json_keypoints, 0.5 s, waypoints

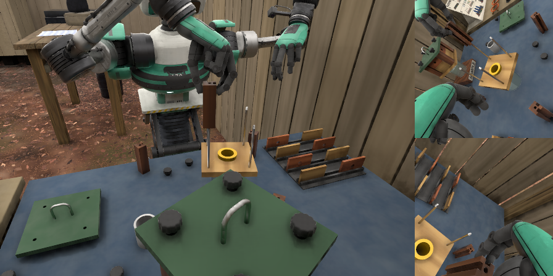R 574 -12 333, 14 -6 -99, 28 96 -2, 24, tips 16 26 124, 24 65 125, 6 65 125, -10 43 56, -22 41 51. L 405 280 294, 12 7 -99, -54 84 -1, 69, tips 15 -5 124, 24 -89 126, 7 -89 125, -10 -40 66, -21 -39 59. Base. Camera 1057 -170 513, -82 26 -51, 30 95 0
{"right": {"points": [556.7, -3.9, 451.9, 567.9, -32.6, 333.9, 580.2, 9.3, 333.0], "thumb": [15.5, 26.2, 124.4], "index": [23.6, 64.6, 125.4], "middle": [5.7, 65.1, 125.2], "ring": [-10.0, 42.9, 55.6], "little": [-21.9, 41.4, 50.8]}, "left": {"points": [390.0, 271.0, 412.7, 381.1, 317.2, 293.7, 428.8, 242.2, 294.2], "thumb": [15.3, -4.8, 124.5], "index": [23.8, -88.6, 125.8], "middle": [6.7, -88.6, 125.3], "ring": [-10.2, -40.3, 65.6], "little": [-21.2, -38.7, 59.5]}, "base": [0.0, 0.0, 0.000]}

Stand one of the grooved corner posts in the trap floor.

{"right": {"points": [557.2, -4.5, 443.0, 570.5, -26.0, 324.8, 578.6, 1.4, 324.2], "thumb": [16.0, 38.2, 121.3], "index": [22.6, 57.8, 123.6], "middle": [5.5, 60.7, 123.7], "ring": [-10.1, 43.2, 55.2], "little": [-21.1, 40.5, 51.7]}, "left": {"points": [389.8, 270.7, 412.9, 380.8, 317.0, 293.9, 428.7, 241.9, 294.4], "thumb": [15.3, -5.1, 124.5], "index": [23.8, -88.8, 125.8], "middle": [6.7, -88.8, 125.3], "ring": [-10.2, -40.3, 65.3], "little": [-20.6, -39.3, 59.4]}, "base": [-0.1, 0.0, 0.000]}
